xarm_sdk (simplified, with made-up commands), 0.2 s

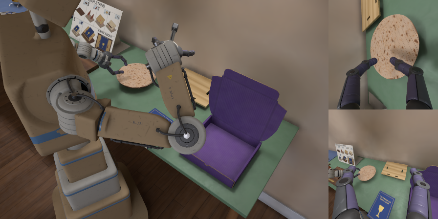R 420 -85 1252, 56 72 -41, 72 -67 -19, 126, tips 0 -74 146, 0 74 147. L 357 341 890, 78 -12 -62, -63 -27 -73, 29, tips 0 24 146, 0 -22 146. Base. Camera 0 -798 1771, 33 61 -72, 89 -46 2
right.set_servo_cartesian([420.4, -85.0, 1251.8, -155.2, -62.9, 24.5])
right.set_gripper_position(850)
right.move_thumb(0.0, -74.4, 146.1)
right.move_index(0.0, 73.6, 146.7)
left.set_servo_cartesian([357.2, 340.6, 889.6, -130.2, -16.3, -85.3])
left.set_gripper_position(195)
left.move_thumb(0.0, 23.8, 145.9)
left.move_index(0.0, -21.7, 146.1)
base.move(0.0, 0.0, 0.0)

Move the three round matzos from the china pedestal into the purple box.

right.set_servo_cartesian([420.5, -85.3, 1251.6, -155.3, -62.9, 24.5])
left.set_servo_cartesian([313.4, 340.8, 883.7, -125.1, -9.0, -91.1])
left.set_gripper_position(208)
left.move_thumb(0.0, 23.7, 146.1)
left.move_index(0.0, -23.9, 147.1)
base.move(0.1, 0.2, 0.0)
